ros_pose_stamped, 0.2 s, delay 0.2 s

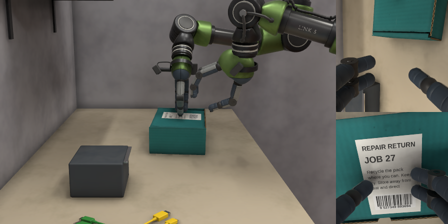R 459 -57 97, 0 0 -100, 2 -100 0, 44, tips 0 -31 145, 12 30 147, -12 30 146. L 388 126 165, 64 -21 -74, -76 -2 -65, 39, tips 0 29 145, 12 -28 146, -12 -27 146. Base. Camera 381 1118 363, 10 -97 -23, -100 -10 0
right_pose: {position: {x: 0.4588, y: -0.0570, z: 0.0969}, orientation: {x: 1.000, y: 0.011, z: 0.001, w: 0.000}}
right_gripper: {position: 0.0443}
right_thumb: {thumb_x: 0.0000, thumb_y: -0.0313, thumb_z: 0.1451}
right_index: {index_x: 0.0115, index_y: 0.0303, index_z: 0.1466}
right_middle: {middle_x: -0.0115, middle_y: 0.0300, middle_z: 0.1465}
left_pose: {position: {x: 0.3876, y: 0.1263, z: 0.1646}, orientation: {x: -0.640, y: 0.680, z: -0.314, w: 0.171}}
left_gripper: {position: 0.0392}
left_thumb: {thumb_x: 0.0000, thumb_y: 0.0288, thumb_z: 0.1453}
left_index: {index_x: 0.0115, index_y: -0.0277, index_z: 0.1464}
left_middle: {middle_x: -0.0115, middle_y: -0.0274, middle_z: 0.1462}
base: {forward: 0.0000, left: 0.0000, turn_left: 0.000}

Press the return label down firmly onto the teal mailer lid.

right_pose: {position: {x: 0.4245, y: -0.0582, z: 0.0859}, orientation: {x: 1.000, y: 0.011, z: 0.001, w: 0.000}}
right_gripper: {position: 0.0455}
right_thumb: {thumb_x: 0.0000, thumb_y: -0.0312, thumb_z: 0.1452}
right_index: {index_x: 0.0115, index_y: 0.0308, index_z: 0.1467}
right_middle: {middle_x: -0.0115, middle_y: 0.0305, middle_z: 0.1465}
left_pose: {position: {x: 0.3864, y: 0.1263, z: 0.1655}, orientation: {x: -0.640, y: 0.680, z: -0.314, w: 0.172}}
left_gripper: {position: 0.0394}
left_thumb: {thumb_x: 0.0000, thumb_y: 0.0288, thumb_z: 0.1452}
left_index: {index_x: 0.0115, index_y: -0.0274, index_z: 0.1463}
left_middle: {middle_x: -0.0115, middle_y: -0.0275, middle_z: 0.1461}
base: {forward: 0.0001, left: 0.0000, turn_left: 0.000}
